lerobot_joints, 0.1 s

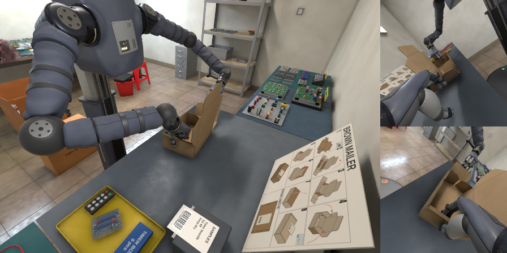R joints 35 48 -62 112 70 -58 -34, 393 -120 49, 0 -6 -100, 10 99 -6, 3, tips 16 36 124, 23 54 124, 7 54 123, -10 43 56, -22 42 51. L joints 48 60 -79 73 145 -69 -114, 436 283 54, -4 -41 -91, 10 91 -41, 55, tips 15 -12 125, 24 -82 125, 6 -82 125, -10 -40 66, -21 -39 60. Torso joints 766. Base. Camera 630 -657 557, -26 77 -58, 94 35 5
{"right_j1.pos": 34.7, "right_j2.pos": 48.2, "right_j3.pos": -62.4, "right_j4.pos": 111.5, "right_j5.pos": 70.4, "right_j6.pos": -57.6, "right_j7.pos": -34.5, "right_grip.pos": 3, "right_thumb_x.pos": 16.2, "right_thumb_y.pos": 36.1, "right_thumb_z.pos": 123.8, "right_index_x.pos": 23.2, "right_index_y.pos": 54.4, "right_index_z.pos": 123.8, "right_middle_x.pos": 7.1, "right_middle_y.pos": 54.4, "right_middle_z.pos": 122.6, "right_ring_x.pos": -9.8, "right_ring_y.pos": 42.9, "right_ring_z.pos": 55.7, "right_little_x.pos": -22.3, "right_little_y.pos": 41.7, "right_little_z.pos": 50.6, "left_j1.pos": 48.1, "left_j2.pos": 60.4, "left_j3.pos": -78.7, "left_j4.pos": 73.4, "left_j5.pos": 144.6, "left_j6.pos": -69.4, "left_j7.pos": -113.8, "left_grip.pos": 58, "left_thumb_x.pos": 14.8, "left_thumb_y.pos": -11.6, "left_thumb_z.pos": 124.5, "left_index_x.pos": 23.7, "left_index_y.pos": -81.8, "left_index_z.pos": 125.3, "left_middle_x.pos": 6.2, "left_middle_y.pos": -82.0, "left_middle_z.pos": 125.2, "left_ring_x.pos": -9.8, "left_ring_y.pos": -40.1, "left_ring_z.pos": 66.2, "left_little_x.pos": -20.8, "left_little_y.pos": -38.8, "left_little_z.pos": 59.7, "t1.pos": 766.3, "forward.pos": 0.0, "left.pos": 0.0, "turn_left.pos": 0.0}

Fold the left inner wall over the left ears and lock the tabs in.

{"right_j1.pos": 34.6, "right_j2.pos": 48.3, "right_j3.pos": -62.3, "right_j4.pos": 111.6, "right_j5.pos": 70.4, "right_j6.pos": -57.6, "right_j7.pos": -34.4, "right_grip.pos": 0, "right_thumb_x.pos": 21.6, "right_thumb_y.pos": 68.3, "right_thumb_z.pos": 107.8, "right_index_x.pos": 19.6, "right_index_y.pos": 36.8, "right_index_z.pos": 115.0, "right_middle_x.pos": 4.5, "right_middle_y.pos": 37.8, "right_middle_z.pos": 112.4, "right_ring_x.pos": -9.9, "right_ring_y.pos": 43.0, "right_ring_z.pos": 55.6, "right_little_x.pos": -22.0, "right_little_y.pos": 41.8, "right_little_z.pos": 50.5, "left_j1.pos": 47.7, "left_j2.pos": 60.0, "left_j3.pos": -78.5, "left_j4.pos": 73.3, "left_j5.pos": 144.9, "left_j6.pos": -69.3, "left_j7.pos": -114.1, "left_grip.pos": 58, "left_thumb_x.pos": 14.5, "left_thumb_y.pos": -11.3, "left_thumb_z.pos": 124.7, "left_index_x.pos": 23.7, "left_index_y.pos": -81.6, "left_index_z.pos": 125.3, "left_middle_x.pos": 6.2, "left_middle_y.pos": -82.2, "left_middle_z.pos": 125.2, "left_ring_x.pos": -9.9, "left_ring_y.pos": -39.5, "left_ring_z.pos": 66.1, "left_little_x.pos": -21.0, "left_little_y.pos": -38.8, "left_little_z.pos": 59.6, "t1.pos": 766.2, "forward.pos": 0.0, "left.pos": 0.0, "turn_left.pos": 0.0}
